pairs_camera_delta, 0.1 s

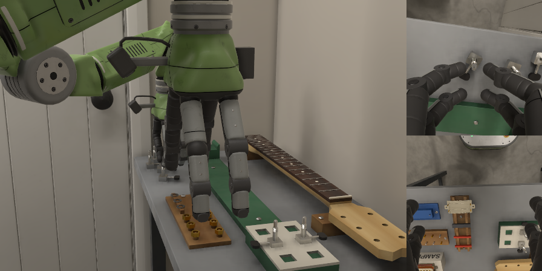R -2 45 505, 0 97 24, -24 -24 94, 126, tips 18 -74 147, 18 74 147, -18 74 147, -18 -74 147. L -73 51 1080, 0 97 24, -35 -23 91, 19, tips 19 17 146, 18 -17 147, -18 -17 147, -18 16 146. Base. Camera 1222, 0 -97 -24

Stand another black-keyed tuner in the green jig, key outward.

R: position x=+0 y=+0 z=+0 rotation rx=+0.0 ry=+0.0 rz=-0.1 | L: position x=+0 y=+15 z=+4 rotation rx=+0.1 ry=+0.0 rz=-0.1 grip=+1 thumb thumb_x=+0 thumb_y=+0 thumb_z=+0 index index_x=+0 index_y=+0 index_z=+0 middle middle_x=+0 middle_y=+0 middle_z=+0 ring ring_x=+0 ring_y=+0 ring_z=+0 | base forward=+0 left=+0 turn_left=+0.0
